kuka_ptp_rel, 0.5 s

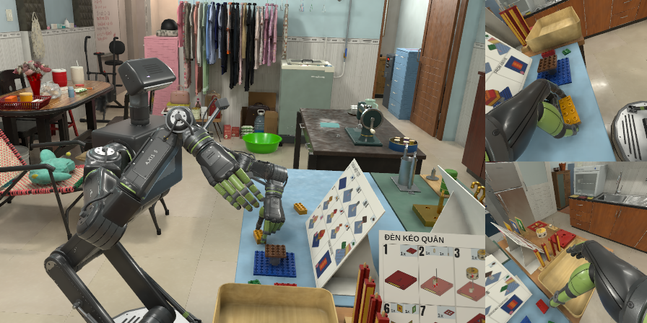R joints 78 53 -33 112 52 -105 96, 528 -295 352, 50 41 -76, 64 -77 0, 96, tips 15 -12 123, 21 106 124, 4 106 125, -13 107 122, -28 104 102. L joints 45 40 -49 104 80 -70 -4, 432 82 18, -26 -17 -95, -55 83 0, 39, tips 15 -9 125, 15 -82 125, 6 -44 67, -10 -40 60, -21 -40 54. Torso joints 345. Base. Camera 850 -1145 739, -35 88 -33, 92 38 3

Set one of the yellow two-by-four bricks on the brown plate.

L: PTP_REL {A1 2.36, A2 0.96, A3 1.42, A4 3.93, A5 -1.37, A6 -1.75, A7 8.66}
L: GRIP(23.7)
L: SET_middle({middle_x 0.0, middle_y 0.0, middle_z -3.2})
L: SET_ring({ring_x 0.1, ring_y -0.9, ring_z -1.6})
L: SET_little({little_x -0.3, little_y -1.1, little_z -2.0})
